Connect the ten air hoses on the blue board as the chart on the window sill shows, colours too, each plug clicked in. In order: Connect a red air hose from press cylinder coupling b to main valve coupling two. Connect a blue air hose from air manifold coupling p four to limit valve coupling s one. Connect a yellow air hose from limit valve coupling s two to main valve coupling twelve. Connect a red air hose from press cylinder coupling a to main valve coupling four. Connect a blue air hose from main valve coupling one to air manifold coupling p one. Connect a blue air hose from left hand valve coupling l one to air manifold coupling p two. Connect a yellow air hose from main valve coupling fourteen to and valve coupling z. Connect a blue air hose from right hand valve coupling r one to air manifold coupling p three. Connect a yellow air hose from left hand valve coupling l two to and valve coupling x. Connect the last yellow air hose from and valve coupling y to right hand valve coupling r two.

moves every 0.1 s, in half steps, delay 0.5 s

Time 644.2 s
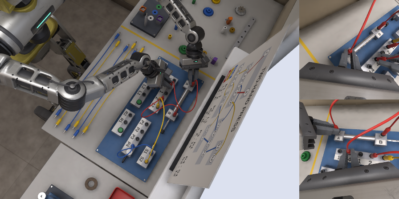C571 R542774360563576488481501402011e453712324 L566776363510576436401500485011e512717448

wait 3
R500498500
hold
hold
R499504499500500503500
R499512499
R499520499500500503500
R499528499500500506500
R497536497
R497542497500502508500
hold
R497542497500500508500
hold
hold
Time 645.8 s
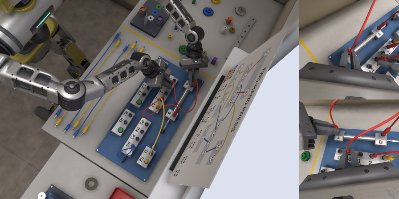C571 R542774360563577488481500402011e453713325 L566776363510576436401500485011e512717448

R497542497
R497544497
R497546497502500510500
R496548496
R496546496502502510500
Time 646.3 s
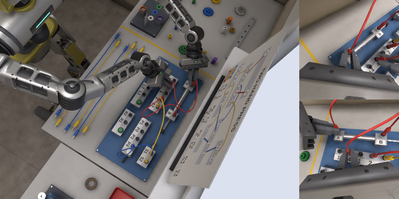C571 R542774360563576487481500402011e453713325 L566776363511576436401501485011e512717448

R496548496
hold
R496544496
R497528497502500507500
R499510499501500501500
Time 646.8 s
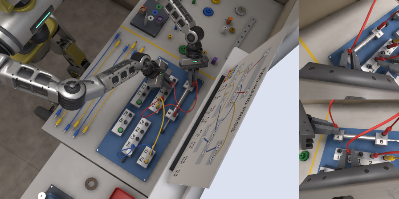C571 R542775360563577488481500402011e453714325 L566776363511576436401501485011e512717448

R499502499
R499494499
hold
hold
R497492500501502499510 L501504499500500500510
R497492500501502499508 L501504499500500500508
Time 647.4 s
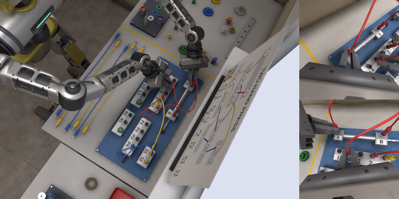C571 R542775360563577487481500402011e453714325 L566776363510576436401500485011e512717448

R499498499500500500500
hold
R490496502 L500494508
R475486506 L496486521
R454472508499500501500e492468473 L494478538503500500500
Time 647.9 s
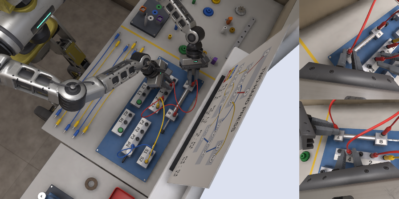C571 R542774360563577488480501402021e452713324 L566776363509576436401500485020e512717448

R434462512497496506500 L490470554507502498500
R423458512495492514500 L489464561514504497500
R422462509491486521500 L486466558523508497500
R426468502487482529500 L483470553528510496500
R426472496487482531500 L477474550531510493500
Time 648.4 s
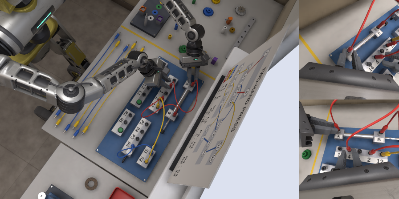C571 R538772361563577488480500402019e452712322 L566774366510576436401500485019e512716451

R425478489487482531500e487462485 L470476549531510493500
R425484484487482531500 L462480546532512495500e492464520
R427488478488480533500 L456488541532512495500e493464513
R429492474488480533500 L450492535531510493500e495466509
R427496470487482531500 L444496530531510496500
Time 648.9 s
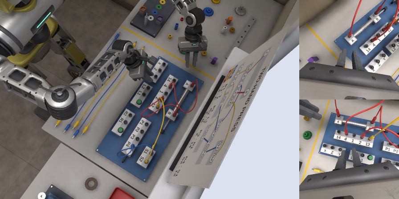C571 R518761363550586488492490401019e448701314 L562765381509587451401506492019e511707462

R427498467487482531500 L443498526531510496500
R430502464487482531500 L441502521532512495500
R431504462487482531500 L440504520531512493500
R431506462488482530500 L440506520531510493500
R432508461488482530500 L440508520531510496500
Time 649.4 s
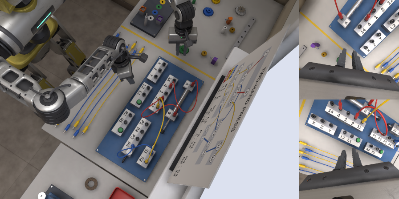C571 R498758357527595484514479403019e444693309 L551761392512597477401513505019e509697467

R434510459485482530500e485492486 L440508517531510496500e505480469
R434512459485482530500 L440510517531510493500e505482463
R435512458488482530500 L438510519531512493500e504486457
R437514457488482530500 L440512517531512496500e506492453
R437518457487482531500 L440514517531510496500e506494447
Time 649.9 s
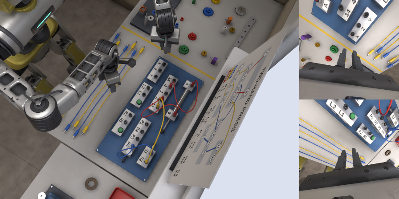C571 R479758348503597475537475410019e439691303 L534762398516599505403515519019e509692465

R437520457487480531500 L440516520532510495500e506496445
R438522455487482529500 L441516521531510493500e503498439
R439524454487482529500e497496497 L441518519531510493500e501504435
R441528455487482531500e503492506 L443522520532510495500
R442530456488482530500e503504503 L445526520531510496500
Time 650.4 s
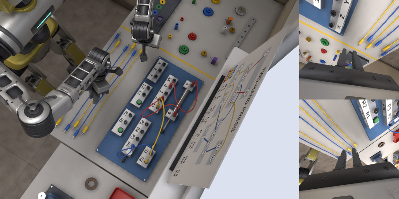C571 R461762336482591462559479422019e435690299 L518765403523592531406513533019e510688455

R444536458487482529500 L450532521530510495500
R446542458487482529500 L455540518530510495500
R459546467489486523500 L466544515525508496500
R474546478495492514500 L480542509516504498500
R487534490497496506500 L492530503507502498500
